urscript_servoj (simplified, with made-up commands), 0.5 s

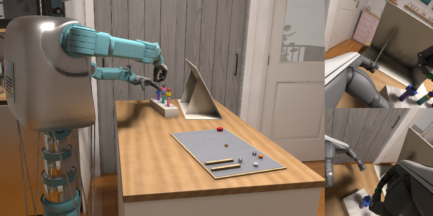R joints 84 -7 -84 47 58 -55 50, 618 100 148, -5 17 -98, 97 23 0, 3, tips 17 33 106, 18 59 108, 6 44 65. L joints 52 14 3 35 77 -68 -6, 635 193 95, -8 -92 -37, -99 4 12, 96, tips 15 12 123, 21 -106 124, 4 -106 125. Torso joints 382. Base. Camera -360 -1256 463, 57 77 -27, 81 -59 2
right: servoj([1.4686, -0.1141, -1.4678, 0.8172, 1.0203, -0.9566, 0.8643])
right: rq_move(246)
right: set_thumb([0.017, 0.033, 0.106])
right: set_index([0.018, 0.059, 0.108])
right: set_middle([0.006, 0.044, 0.065])
left: servoj([0.9032, 0.2503, 0.0466, 0.6072, 1.3422, -1.1822, -0.1054])
left: rq_move(0)
left: set_thumb([0.015, 0.012, 0.123])
left: set_index([0.021, -0.106, 0.124])
left: set_middle([0.004, -0.106, 0.125])
set_torso([0.382])
set_base([0.000, 0.000, 0.0000])

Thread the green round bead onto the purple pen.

right: servoj([1.4617, -0.1151, -1.4698, 0.8139, 1.0148, -0.9498, 0.8651])
right: rq_move(255)
right: set_thumb([0.017, 0.034, 0.105])
right: set_index([0.019, 0.055, 0.107])
set_base([0.000, 0.000, 0.0001])
